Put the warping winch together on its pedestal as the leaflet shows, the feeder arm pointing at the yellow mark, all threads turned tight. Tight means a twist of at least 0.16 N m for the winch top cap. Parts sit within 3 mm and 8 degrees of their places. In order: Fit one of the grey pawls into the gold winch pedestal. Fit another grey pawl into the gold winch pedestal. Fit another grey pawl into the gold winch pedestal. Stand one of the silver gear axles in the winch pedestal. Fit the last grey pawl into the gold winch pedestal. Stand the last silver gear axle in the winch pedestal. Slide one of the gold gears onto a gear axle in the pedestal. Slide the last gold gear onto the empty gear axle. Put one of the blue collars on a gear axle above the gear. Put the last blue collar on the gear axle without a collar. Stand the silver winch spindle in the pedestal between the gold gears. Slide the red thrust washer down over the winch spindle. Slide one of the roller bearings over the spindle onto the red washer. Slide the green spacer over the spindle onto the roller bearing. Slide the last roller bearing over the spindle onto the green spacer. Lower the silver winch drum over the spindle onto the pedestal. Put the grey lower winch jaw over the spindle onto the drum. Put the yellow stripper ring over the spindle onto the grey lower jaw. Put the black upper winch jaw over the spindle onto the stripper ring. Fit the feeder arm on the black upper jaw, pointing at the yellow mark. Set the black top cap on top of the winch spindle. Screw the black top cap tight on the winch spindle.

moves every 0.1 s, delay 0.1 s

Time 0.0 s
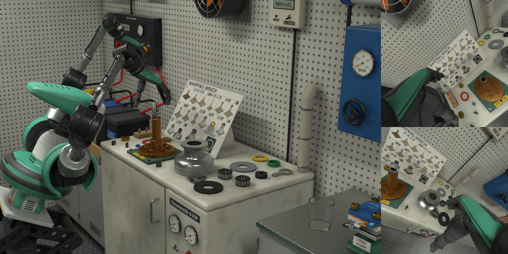C517 R465621721500600499589501545096t515488623i521606624m504606625r487607622l472604602e421618641 L441603818500600500411500455096t515512623i521394624m504394625r487393622l472396602e371622825

hold
B502500502
B507500505
L500500500 B515499511
B523498516
B529498522
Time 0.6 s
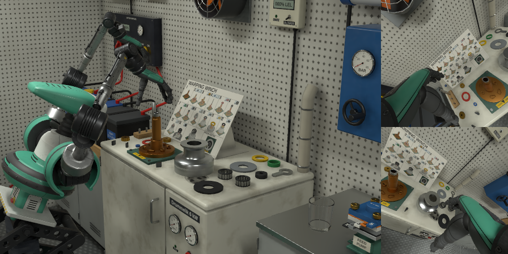C517 R467621725500600500588500547096t515488623i521606624m504606625r487607622l472604602e424618643 L441603821500600500412500453096t515512623i521394624m504394625r487393622l472396602e372622827

B533499524
B535499526
B535498526
R499499500 B533498525
B530498522
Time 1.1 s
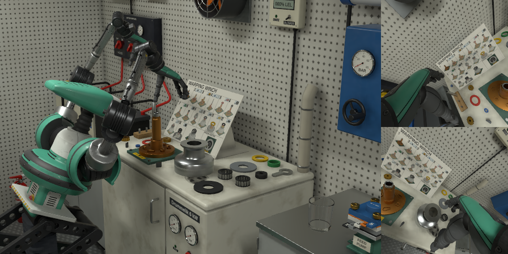C517 R482622743500600499584501554096t515488623i521606624m504606625r487607622l472604602e444618657 L448603837500600500416500446096t515512623i521394624m504394625r487393622l472396602e378622835

B525499518
B518499514
B510500508
hold
hold
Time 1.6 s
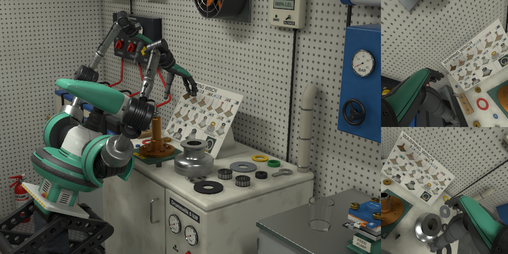C517 R490622755500600499581501558096t515488623i521606624m504606625r487607622l472604602e458618668 L451604846500600500419499442096t515512623i521394624m504394625r487393622l472396602e381622842

hold
hold
hold
hold
hold
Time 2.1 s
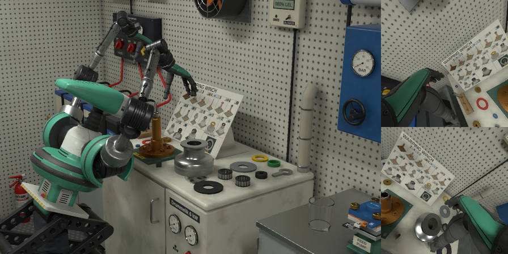C517 R489622754500600499581501558096t515488623i521606624m504606625r487607622l472604602e458618668 L450603846500600500419500442096t515512623i521394624m504394625r487393622l472396602e381622842

hold
R499496499 L498496499
R497489498e494488497 L497488498e497490498
R496479497501500499500e489476494 L496478497501500499500e496480497
R495470497e486466493 L495469495e496473495
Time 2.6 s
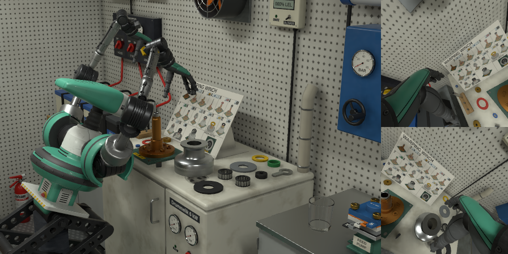C517 R489619754500600499581501558096t515488623i521606624m504606625r487607622l472604602e457617668 L450600846500600500419500442096t515512623i521394624m504394625r487393622l472396602e381621841

R497469497e489465497 L496468497e501474494
R500471500e491466499 L500472500e503474494
R503477501e493468498 L503478502e501477496
R503481502e494470497 L503481502e500479498
R502481502e494470497 L502481502e500480498
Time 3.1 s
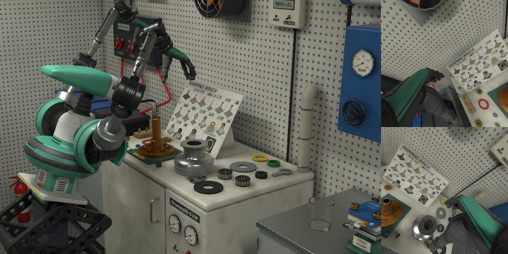C517 R488604753500600500581500558096t515488623i521606624m504606625r487607622l472604602e451600666 L449586845501600501419501442096t515512623i521394624m504394625r487393622l472396602e380607838

R502485502500500500500e496472497 L503485502e499483501
R503493502499500501500e499480498 L504494503499500501500e499490504
R503500502 L504501503
hold
hold
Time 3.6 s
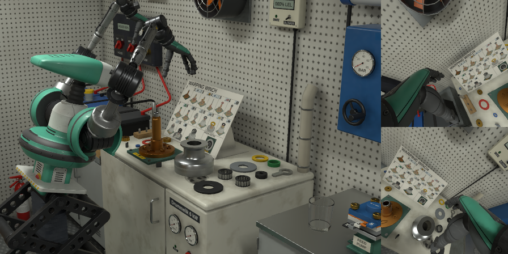C517 R489600754499600499581501558096t515488623i521606624m504606625r487607622l472604602e450588665 L450582846500600500419499442096t515512623i521394624m504394625r487393622l472396602e380600839

hold
hold
L498498499
Li499500500m500508500r500503501
Li497500500m500530494r500525500l501510505
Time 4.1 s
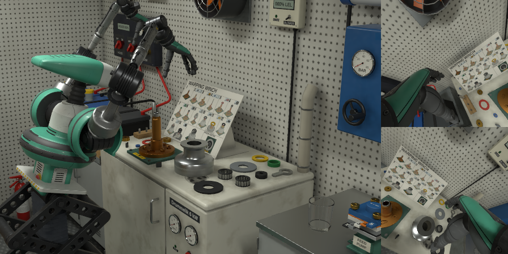C517 R489600754500600499581501558096t515488623i521606624m504606625r487607622l472604602e450588665 L450582846500600500419500442096t515512623i521394624m504394625r487393622l472396602e380601839

Li495500500m501552474r501555484l504540505
Li495500500m502550454r502557458l507562483
Lm502528459r502535448l506550456
Lm501508477r501511464l503522457
Lm500501492r501501485l500501478
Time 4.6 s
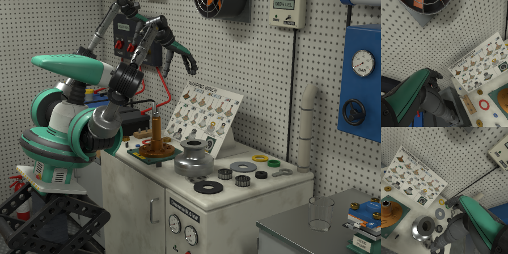C517 R489600754500600499581501558096t515488623i521606624m504606625r487607622l472604602e450588665 L450582846500600500419500442072t515512623i515395624m506456579r489459574l479463575e380601839

Ll500499494
Lm500500499l501500498
Lr500500499l501500498
hold
Ll500500498
hold
Ll500500499
L499501499t500498501i500508502
L498509497497505499500t500493502i500513502
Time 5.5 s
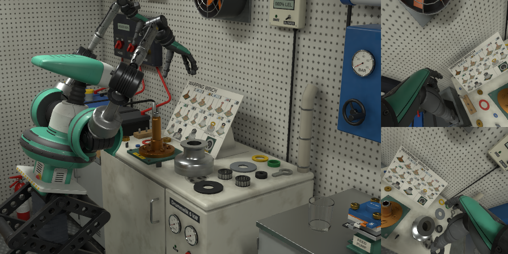C517 R489600754500600499581501558096t515488623i521606624m504606625r487607622l472604602e450588665 L450582846500600500419500442072t515512623i515395624m506456574r490460566l479462560e380601839

R500500500 L497521494494511498500t500488501i500516501e484517520
L492535492491517497500t500487501i500512500e471525529
L486545489489520498500i500510500e466534532
R499499500 L483551488488522499500i500512500e469542531
L482552488487522500500t500496499i500511500e472543526
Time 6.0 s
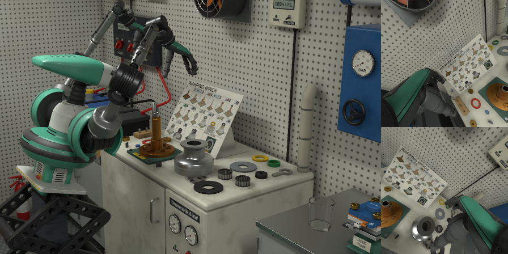C517 R489600754499600499581501558096t515488623i521606624m504606625r487607622l472604602e450589665 L448594842502599490409497459046t515497626i515415626m506456574r490460566l479462560e371610849

L482552489487522501500t500492499i500512500
L482553489487522501500t500491500i500511500
L482552489488522502500t500491500i500506500
L482553490488522503500t500490500i500504500
L482553490488523504500t500490500e477531505
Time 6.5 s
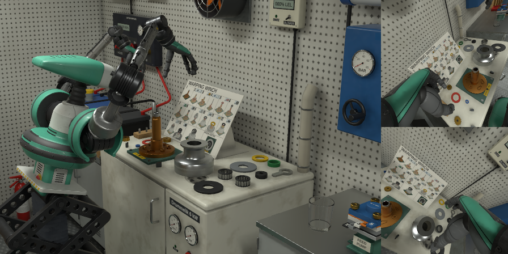C517 R489600754500600499581501558096t515488623i521606624m504606625r487607622l472604602e450589665 L439621835493595470400491497028t515487625i515432626m506456574r490460566l479462560e358631859

L483553490487523504500t500489500e478525502
L483553491487522505500t500492498i501509497l500499499e483524501
L483553491488522506500t500498500i500501500l500499500e488523500
L482554492488521508500t500498500e494523500
L483552492488521508500i499496501e498519500
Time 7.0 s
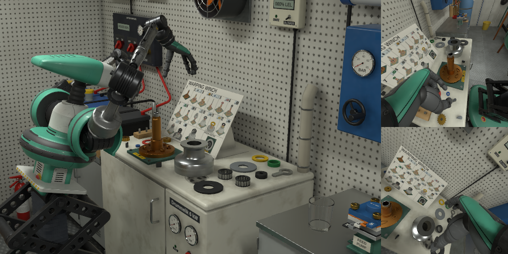C517 R489600754499600499581501558096t515488623i521606624m504606625r487607622l472604602e450588665 L429647830471586458408487536012t515474624i516438624m506456574r490460566l479461559e349645860

L482553493489521509500e501519500
L482553494490521509500e505519499
L482551495491520510500e508518499
L481551496491519510500
L484544499493516509500
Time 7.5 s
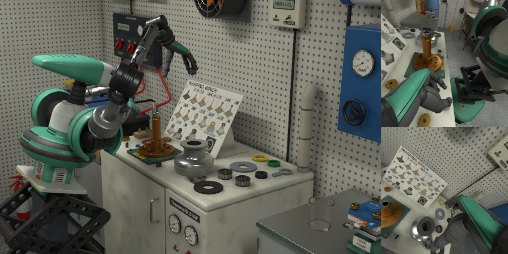C517 R489600754500600499581501558096t515488623i521606624m504606625r487607622l472604602e450588665 L419673827444571458429484569013t515473624i515434625m506456574r490460566l479461560e349654860

L488533502496512506500
L493519502499507503500
L497507500500503501500
L499500500
hold
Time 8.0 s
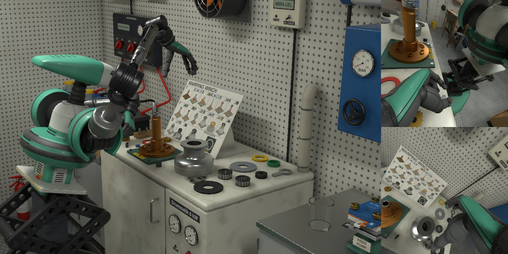C517 R489600754500600499581501558096t515488623i521606624m504606625r487607622l472604602e450588665 L413687827430562465445484582013t515473624i515434625m506456574r490460566l479461560e352660859

hold
hold
L501507501500504500500
L501515502500507500500
L501519502500507500500
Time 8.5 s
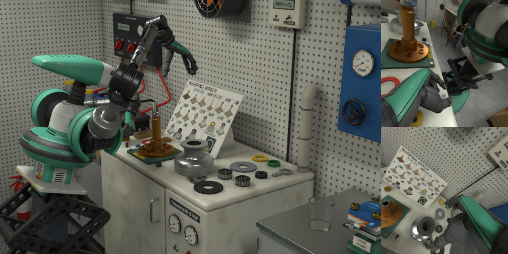C517 R489600754500600499581501558096t515488623i521606624m504606625r487607622l472604602e450588665 L413689828429563467447484583013t515473624i515434625m506456574r490460566l479461560e353660859

L500517502500504500500
L500511501
hold
hold
Lt500497500i500503500
Lt500495500i500505500
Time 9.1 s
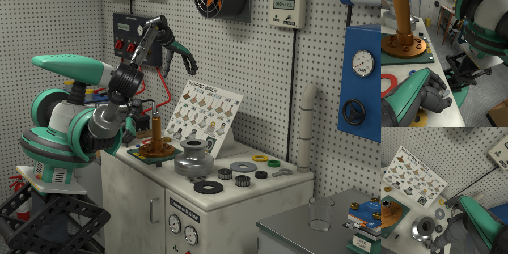C517 R489600754500600499581501558096t515488623i521606624m504606625r487607622l472604602e450588665 L413695828427562471451484586013t515473624i515434625m506456574r490460566l479461560e355663859

Lt499495500i500505500
Lt500495500i501505500
Lt500496500i501505500
Lt500495500i501506500
Lt500497499i500504499
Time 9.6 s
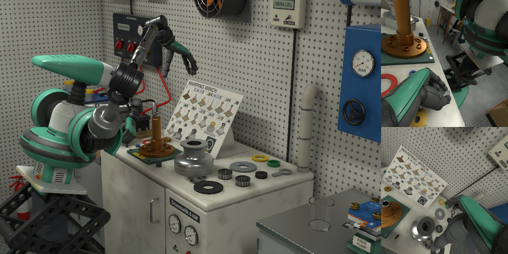C517 R489600754500600499581501558096t515488623i521606624m504606625r487607622l472604602e450588665 L413694828428562471451484586003t515466625i516440626m506456574r490460566l479461560e355663859

Lt501492497i501508497m500500498r500500498l500500498
Lt502487495i502513494m500500497r500500497
Lt501486495i502513494m500500497r500500497l501500497
Lt501486496i502514495m500500497r500500497
Lm500500497r500500497l501499498
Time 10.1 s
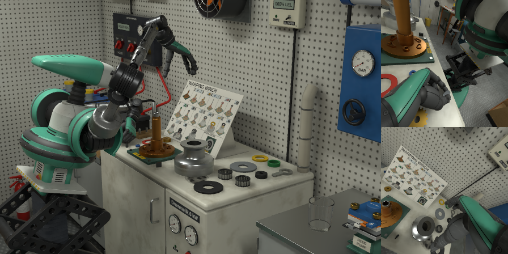C517 R489600754500600499581501558096t515488623i521606624m504606625r487607622l472604602e450588665 L413694828428562471451484586000t515464624i516442625m506456572r490460563l479461558e355663859

Lt502487496m500500497r500500497l500500498
Lm500500497r500500497l500500498
hold
Lm500500497r500499497l500499498
L501495499
L503486499500499500500m500500497l500499498
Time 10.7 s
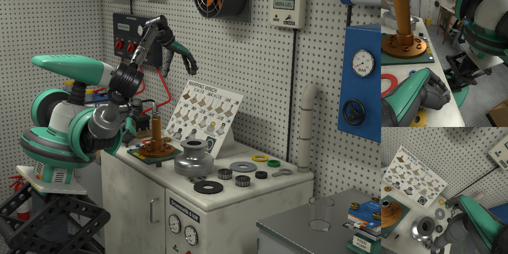C517 R489600754500600499581501558096t515488623i521606624m504606625r487607622l472604602e450588665 L413694828428562471451484586000t515464624i516442625m506456567r490460558l479460554e355663859

L511478498501494499500
L523475496502488497500m500499498r499499499l500499498e505490502
L538476494503481495500e510490502
L551478492503476495500e514492501
L558480489503473496500r500498499
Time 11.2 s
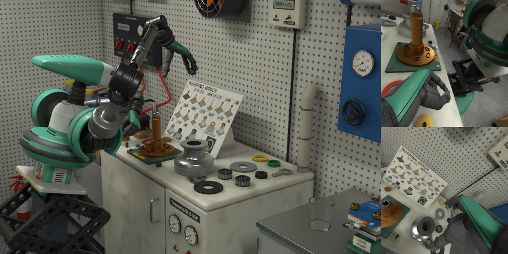C517 R489600754500600499581501558096t515488623i521606624m504606625r487607622l472604602e450589665 L422685827435566462439483577001t515464624i516442625m506455563r490458556l478458551e358659860

L561484485502472497500
L561488481501472499500
L560491477499473500500
L559494473497474501500e523499495
L558498470496475501500e524499494
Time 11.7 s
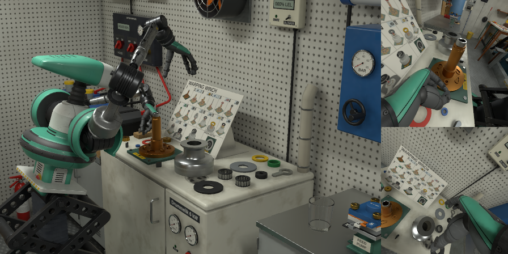C517 R489600754500600499581501558096t515488623i521606624m504606625r487607622l472604602e450589665 L452678818459569440411484542001t515464624i516442625m506454563r490457555l478458550e369658858

L552502468495478501500e523501494
L542507467495482501500
L529511471496487501500
L516515476497492500500
L506514485499495499500
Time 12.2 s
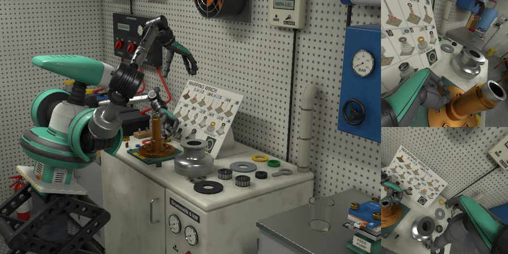C517 R489600754499600499581501558096t515488623i521606624m504606625r487607622l472604602e450589665 L477679802480563425402483512001t515464624i516442625m506454563r490457555l478458550e380659855

L500508493
L499502498500499500500
hold
hold
L500501501500498500500
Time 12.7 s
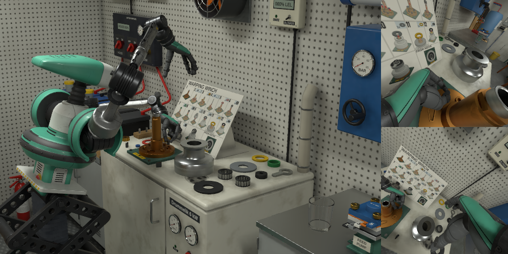C517 R489600754500600499581501558096t515488623i521606624m504606625r487607622l472604602e450589665 L478683798484562423402484508001t515464624i516442625m506454563r490457555l478458550e380661855

L499503501500493500500
L498505501500490501500
L498505501501489501500
L499504501501491500500
L499504500
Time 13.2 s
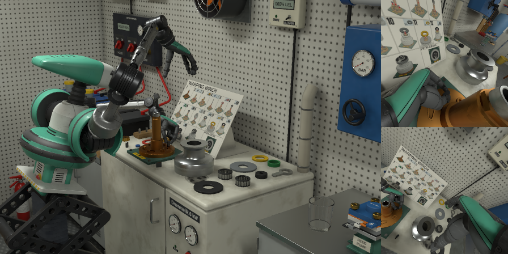C517 R489600754500600499581501558096t515488623i521606624m504606625r487607622l472604602e450589665 L478685798492562422402483496001t515464624i516442625m506454563r490457555l478458550e376661856

L499505499
L500504500
L500504500
L500504500
L500503500
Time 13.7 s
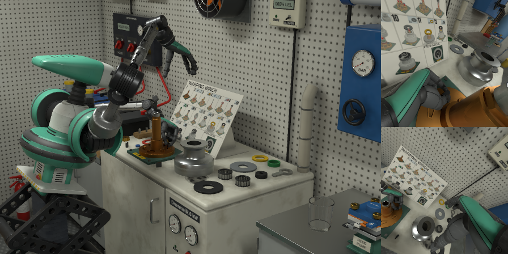C517 R489600754500600499581501558096t515488623i521606624m504606625r487607622l472604602e450589665 L478687798495563422402483492001t515464624i516442625m506454563r490457555l478458550e374661857

hold
hold
Lt501493498i501507498
Lt499500500i500500501
L499501500t500501500i500499500
Lt500501500i500499500
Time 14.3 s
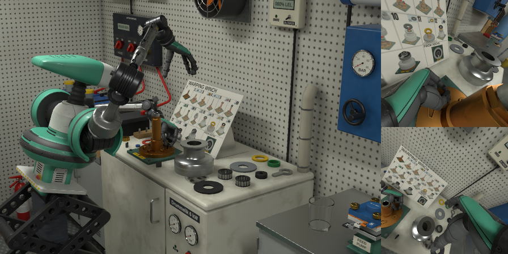C517 R489600754500600499581501558096t515488623i521606624m504606625r487607622l472604602e450589665 L478688798495563422402483492002t515465624i516441626m506455563r490457555l478458550e374662857

Lt500502500i500498499
Lt500502500i499497500
Lt500505500i499494500m500502503r500502504l500501503
Li499494500m500501504
Lt500505500m500501507r500502507l501502506
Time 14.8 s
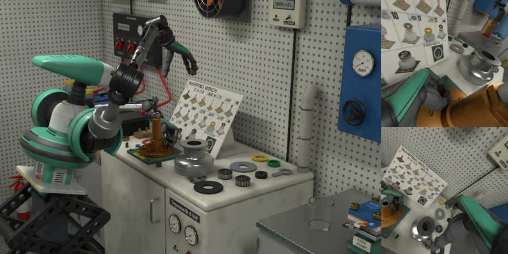C517 R489600754500600499581501558096t515488623i521606624m504606625r487607622l472604602e450589665 L478688798495563422402483492006t515468624i515438626m506455564r490457556l478458551e374662857

Lt500505500i500500499r500500504l501501503
L502490497501500501500t500510501i500497500m500500502r500500504e506491500
L508475492504501502500t500517500i500492500m500500502l500500502e515482498
L513460481510503504500t501519500i500492500m500500502r500500502e530470494
L515454468517507508500t501516500m500500502e547459485
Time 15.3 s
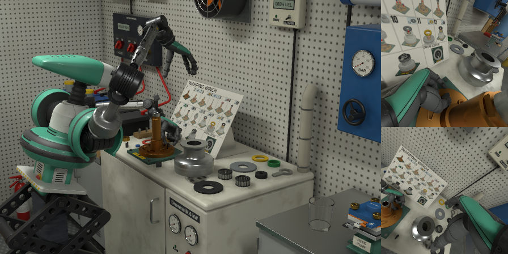C517 R489600754500600499581501558096t515488623i521606624m504606625r487607622l472604602e450588665 L480685798494564423402482492016t514474624i515431625m506456570r490459564l478460556e377659856

L512461457522507510500t500502500m500500502r500501501l500500502e552452478
L505475448525503510500t500495500m500500502r500501501
L493494444525496506500m500500502r500501501
L482509441523489499500t500496500l501501501
L474522444520485491500
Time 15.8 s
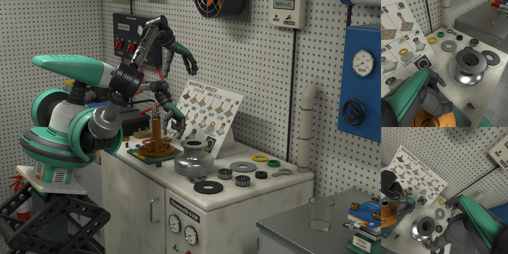C517 R489600754499600499581501558096t515488623i521606624m504606625r487607622l472604602e450588665 L483671778480585451405471489027t515483624i515426625m506457574r490460566l478460559e398638846

L470530449517483485500
L472531464513485485500e514482482
L477528483509490488500e510491487
L485520497505494493500e504497495
hold
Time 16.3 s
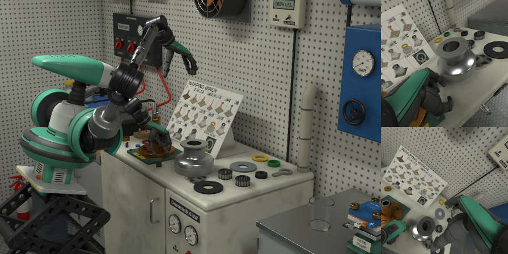C517 R489600754499600499581501558096t515488623i521606624m504606625r487607622l472604602e450588665 L471684758507596474408497461025t515481624i515425625m506456574r490460566l479461560e405627837

hold
hold
L500500499
L500501499
L500507499
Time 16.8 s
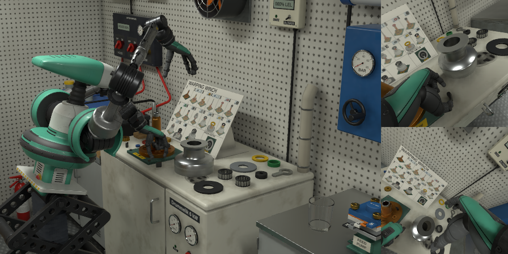C517 R489600754500600499581501558096t515488623i521606624m504606625r487607622l472604602e450589665 L469687758510597476409500459025t515481624i515425625m506456574r490460566l479461560e406627837

L500514499500501500500
L500519499
L500518500
L500511500
hold
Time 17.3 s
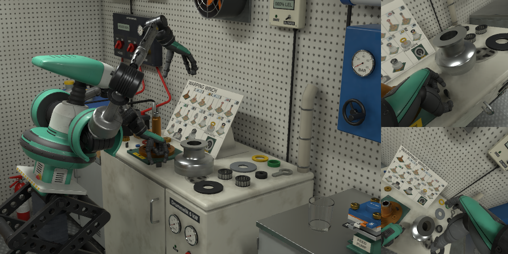C517 R489600754500600499581501558096t515488623i521606624m504606625r487607622l472604602e450589665 L469693758510597476408499460025t515481624i515425625m506456574r490460566l479461560e407631836

hold
Lt500499500i500502500
Lt500497500i500505500
Lt500496500
Li500505500
Lt500497500i500505500
